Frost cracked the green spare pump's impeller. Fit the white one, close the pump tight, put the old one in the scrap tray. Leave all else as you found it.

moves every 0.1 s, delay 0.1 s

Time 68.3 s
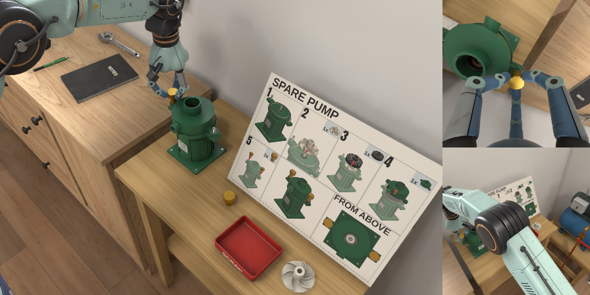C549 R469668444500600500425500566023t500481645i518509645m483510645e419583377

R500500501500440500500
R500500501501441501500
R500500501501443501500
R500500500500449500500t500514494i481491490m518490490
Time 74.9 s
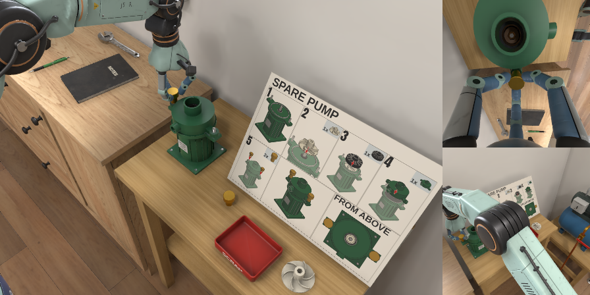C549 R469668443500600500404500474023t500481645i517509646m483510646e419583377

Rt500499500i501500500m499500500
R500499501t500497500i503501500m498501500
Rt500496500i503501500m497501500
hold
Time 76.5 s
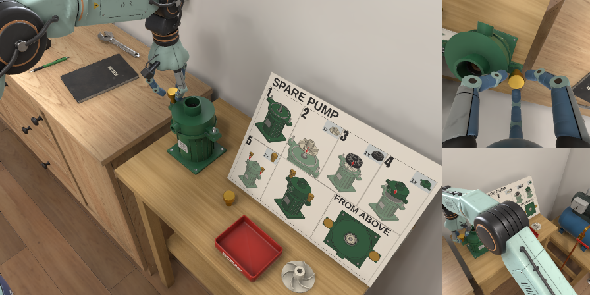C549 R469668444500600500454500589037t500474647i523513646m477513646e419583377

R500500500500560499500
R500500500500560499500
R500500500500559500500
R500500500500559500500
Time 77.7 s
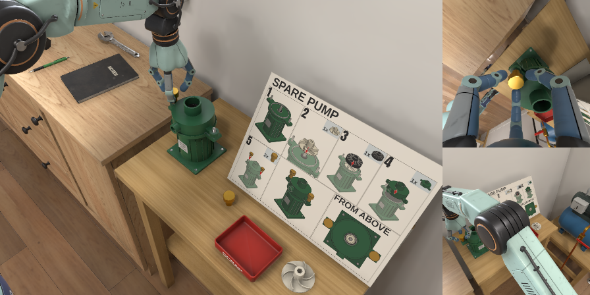C549 R469667444500600500580500440037t500474647i523514646m477513646e419582377

R500500500499557500500
R500500500499551499500t500505500i496498500m504498500
R500501500500531499500
R500500500500511500500t500505500m504498500
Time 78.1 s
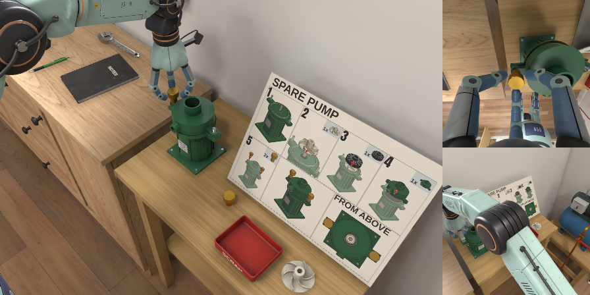C549 R469668444500600500510500401035t500475647i523513646m477513646e419583377

Rt500504500i496498500m504498500
Rt500501500i496498500m504498500
Rt500501499i500499500m501499499
Rt500509496i491495496m511494495
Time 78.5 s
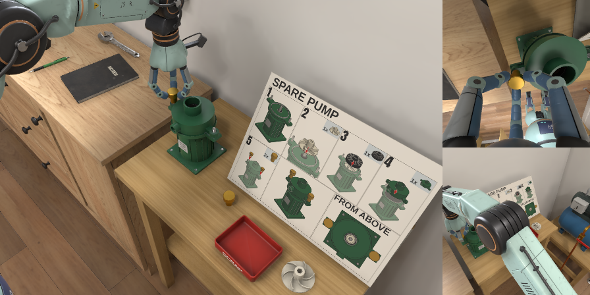C549 R469668444500600500500500400027t500479647i519511647m481511647e419583377

Rt500518492i482489489m520488488
R500500500500496500500t500522489i475486484m526485483
R500500500500478500500t500516493i483490490m519489489
R500499500501458500500t500514493i484490491m518489490
R500499500501446500500t500515492i483490490m519488489
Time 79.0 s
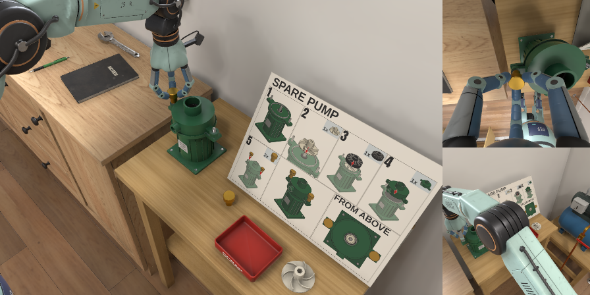C549 R469668444500600500523500403023t500481646i517510645m482511646e419583377

R500499500500442500500t500518491i481488488m522487487
R501499500500441500500t500520490i479487486m524486485
R501499500500441501500t500521489i477486485m526485483
R501499500500441501500i478486486m526485484
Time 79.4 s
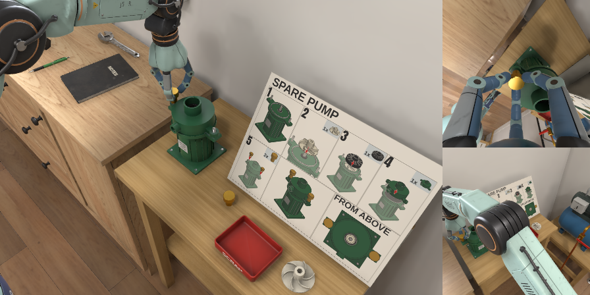C549 R469668444500600500589500454023t500481646i516510645m482510646e418582377

R501499500501440500500
R501499500501440500500
R501499500500441500500
R501499500500441501500
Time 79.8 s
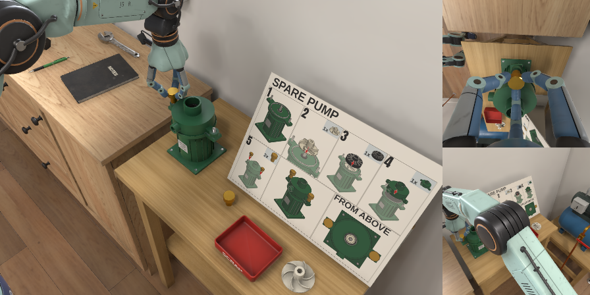C549 R469668444500600500592500540023t500481646i517509645m482510646e418582377

R501499500500440501500
R501499500501441500500
R501499500501441500500
R501499501500440501500
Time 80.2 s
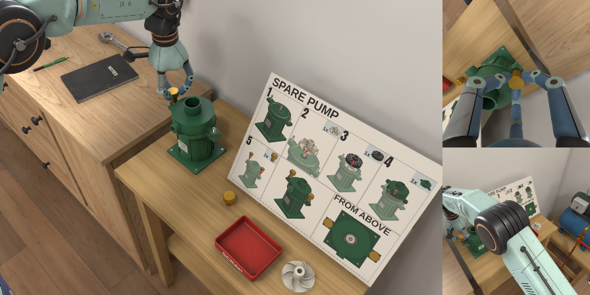C549 R469668443500600500527500596023t500481646i517509645m483510646e418582377

R501499501500440501500
R501499501501440500500
R501499501501441500500i476488485m523484484
R501499501500441500500
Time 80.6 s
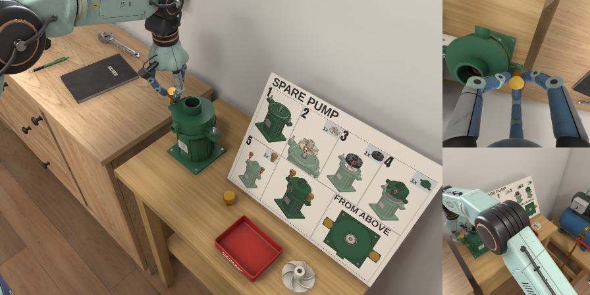C549 R469668443500600500442500581023t500481646i518509646m483511646e419582377

R501499501500440500500
R501499501500441500500
R500499501500441501500
R500500501500444501500
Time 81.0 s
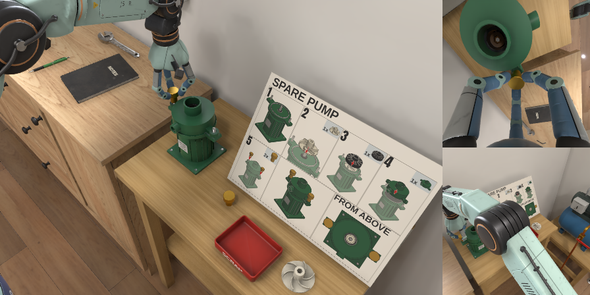C549 R469667444500600500400500506023t500481646i517510645m482510646e419582377

R500500500501449500500
R500499500501469500500
R500497500
R500498500500498500500t500518491i480489488m521485487
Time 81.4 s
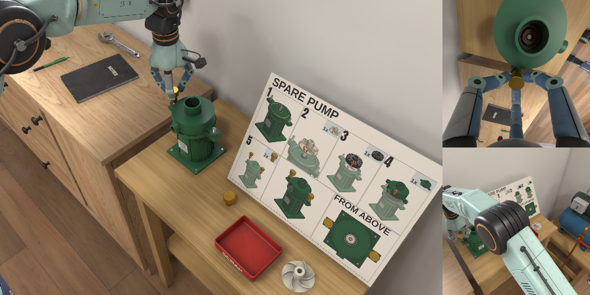C549 R469667444500600500414500449023t500481646i517510645m482510646e419582377

R500499500500500500500t500515493i485491491m517488490
hold
Ri484491492
hold
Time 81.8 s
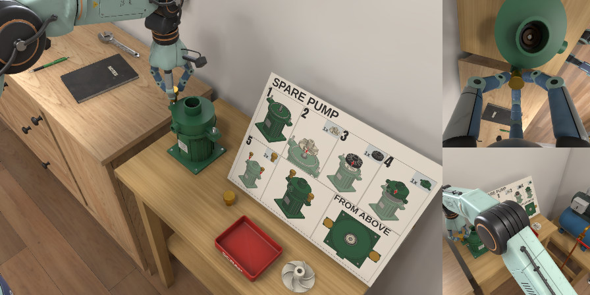C549 R469667444500600500414500449023t500481646i517510645m482510646e418582377

R500497500
R500493500
R500487498500504500500
R499482494500510500500
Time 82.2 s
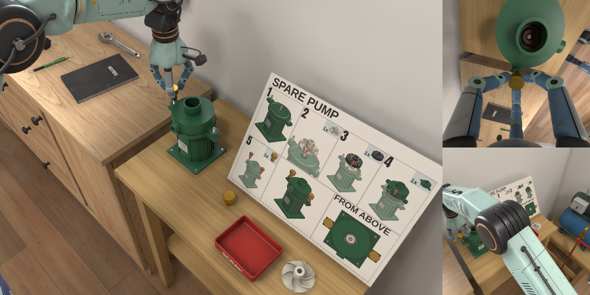C549 R469665444500600500414500449023t500481646i517510646m482510646e418582377

R498482484500522500500t500517492i481490489m519486488
R497486473500533500500t500519491i479488488m522484486
R496492462499542500500t500521489i477487485m524483483
R495497456499548500500
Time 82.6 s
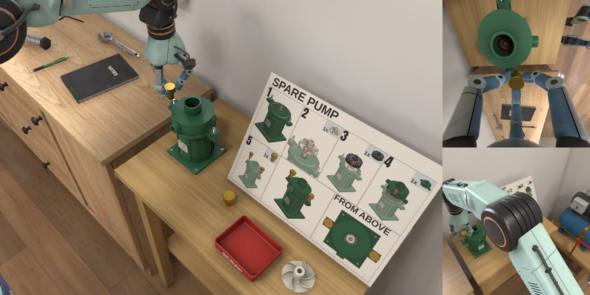C549 R468658435500600501401500485023t500481646i517510645m482510646e416574371

R495502454499550500500m524484484
R495505454499551500500i478487486
R495512457499551500500
R495520461499551500500
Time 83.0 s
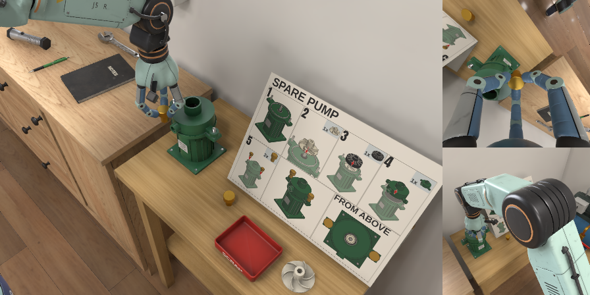C549 R466660415500600500418500557023t500481646i516510645m482510646e412562359

R496527465499551500500
R496532469499551500500
R497536474500551500500
R497539481500551500500
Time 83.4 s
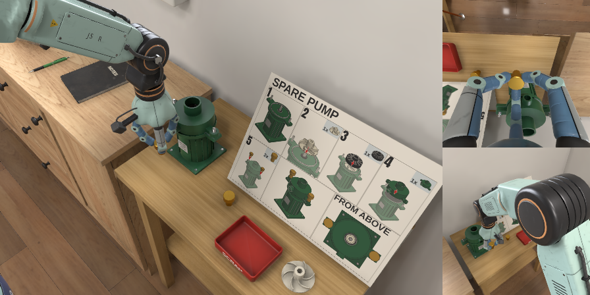C549 R464673401500600500481500598023t500481646i516510645m482510646e412559354

R498542490499549500500
R499544496499547500500
R500542499499539500500
R500538499500529499500
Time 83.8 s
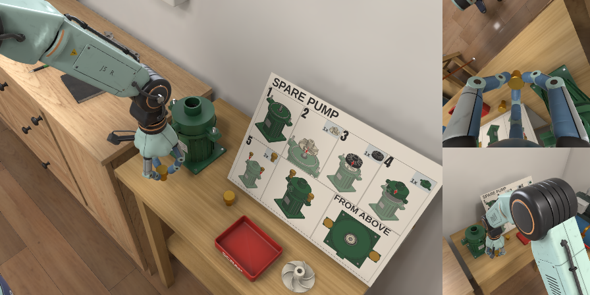C549 R464691397499600500550501587023t500481646i516510645m482510646e418565357

R500529500500517499500
R499519500500507500500
R499511500
R500505500
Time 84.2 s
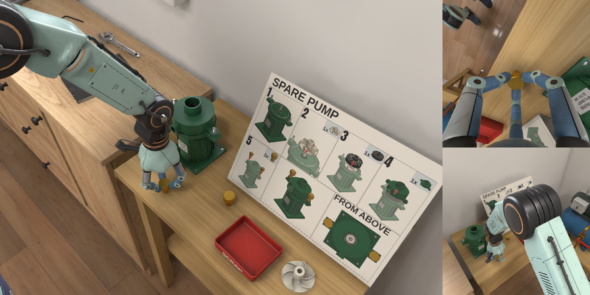C549 R463702397500600500567501574023t500481646i516510645m482510646e423572361

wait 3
R500501500
hold
hold
Rt500516492i483490490m519487488
R500500500t500506498i494496498m507495497
Rt500499500i501500500m499500500
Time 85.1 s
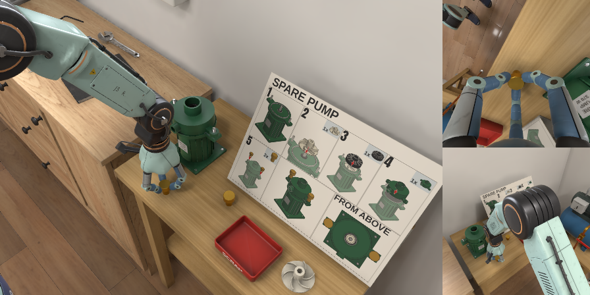C549 R464703397500600500567500574023t500480646i517510645m482510646e424573362

Rt500497500i502501500m498501500
Rt500495500i504502500m496502500
Rt500493500i506504500m494504500
Ri506504501m495503500
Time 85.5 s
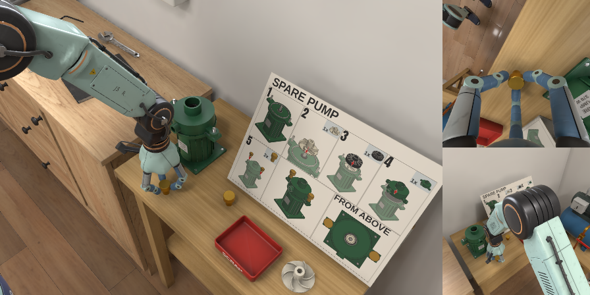C549 R464703397500600500567500574031t500476647i520511646m479512646e424573362

Rt500497500i503502501m498502500
R500499500
R500495500
R500489499501500499500i501500500
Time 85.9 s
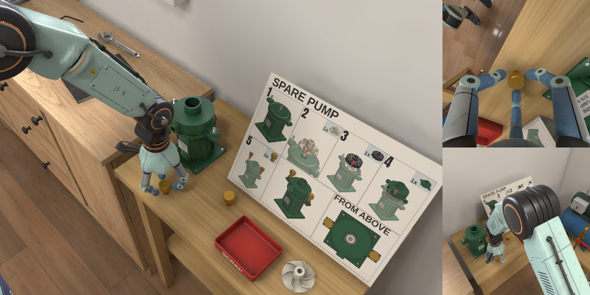C549 R464703397500600500567500574040t500471647i524514647m475514646e424573362

R499477499504499495500
R499464500507499491500t500498500i502501500m498501500
R499452500510497488500
R500446501511496487500t500497500i502502500m497501500
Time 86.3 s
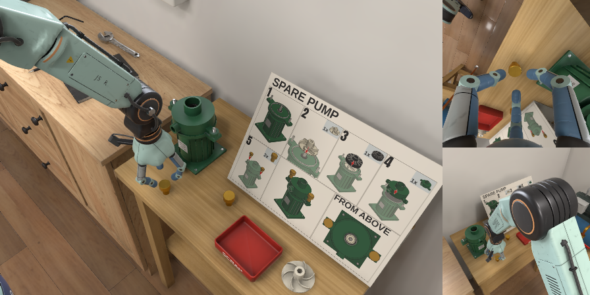C549 R463691397509599507566489575043t500470647i526515647m475515646e418565357

R503443505511496487500i502501500
R506444511509495488500t500497500i503502500m498501500
R511451521506495491500i502501500
R517458531504495494500t500497500i503501500m497502500
